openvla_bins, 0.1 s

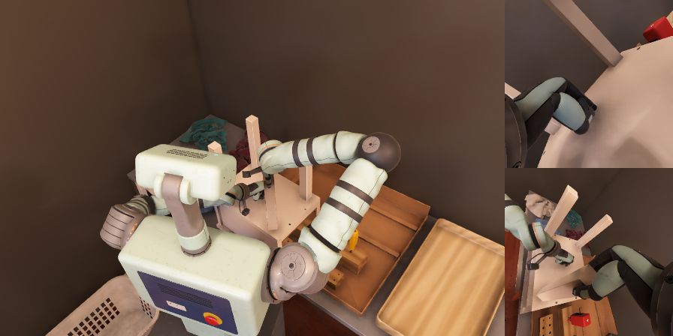R 49 34 1241, 8 72 69, -9 -68 73, 28, tips 13 13 105, 16 54 106, 4 54 105. L 54 106 1521, 42 45 79, -67 74 -7, 0, tips 18 -37 68, 14 -43 105, 5 -37 62. Base. Camera 1373, -9 -72 -69

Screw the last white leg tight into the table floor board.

128 128 128 132 157 156 41 128 128 128 128 128 128 128 128 128 128 128 128 128 128 128 0 128 128 128 128 128 128 128 128 128 128 128 128
